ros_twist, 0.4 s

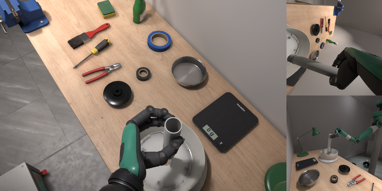R 788 -309 319, 94 -13 -32, 13 99 -4, 33, tips 21 31 153, 30 85 154, 5 84 154. Camera 612 -419 837, 30 38 -87, 82 -58 3

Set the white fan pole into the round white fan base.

twist: {linear: {x: 0.041, y: 0.035, z: -0.123}, angular: {x: -0.21, y: 0.25, z: 0.63}}
gripper: {position: 0.018}
thumb: {thumb_x: 0.000, thumb_y: 0.000, thumb_z: 0.000}
index: {index_x: 0.000, index_y: 0.000, index_z: 0.000}
middle: {middle_x: 0.000, middle_y: 0.000, middle_z: 0.000}
